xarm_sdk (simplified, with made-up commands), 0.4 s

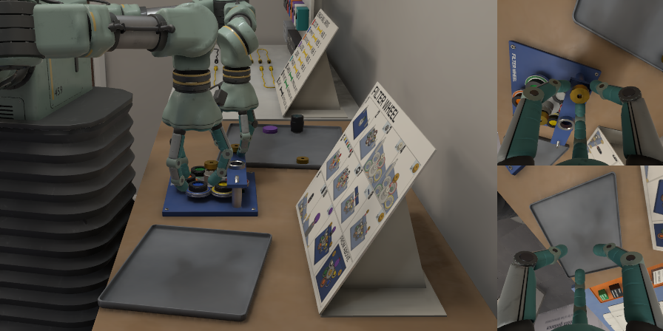R 457 -301 158, 0 0 -100, 69 -73 0, 46, tips 0 -31 146, 27 16 147, -27 15 146. L 446 105 80, 0 0 -100, 48 88 0, 36, tips 0 26 147, 22 -13 147, -23 -13 147. Base. Camera 753 -1381 573, -17 93 -33, 98 19 1
right.set_servo_cartesian([457.3, -301.0, 157.9, -179.7, 0.0, 43.3])
right.set_gripper_position(274)
right.move_thumb(0.0, -30.5, 146.1)
right.move_index(27.1, 15.9, 147.0)
right.move_middle(-26.9, 15.1, 146.1)
left.set_servo_cartesian([446.2, 104.9, 79.9, 179.9, 0.0, 151.1])
left.set_gripper_position(213)
left.move_thumb(0.0, 26.0, 146.9)
left.move_index(22.2, -12.7, 147.0)
left.move_middle(-22.5, -12.7, 146.6)
base.move(0.0, 0.0, 0.0)

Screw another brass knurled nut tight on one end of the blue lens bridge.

right.set_servo_cartesian([457.6, -301.0, 157.9, -179.8, 0.0, 43.3])
right.move_thumb(0.0, -29.9, 146.1)
right.move_index(27.0, 15.9, 147.0)
right.move_middle(-26.5, 14.9, 146.0)
left.set_servo_cartesian([446.4, 104.8, 79.7, 180.1, 0.0, 203.7])
left.set_gripper_position(210)
left.move_thumb(0.0, 25.9, 146.4)
left.move_index(22.3, -12.6, 147.0)
left.move_middle(-22.3, -12.7, 146.5)
base.move(0.2, 0.0, 0.0)
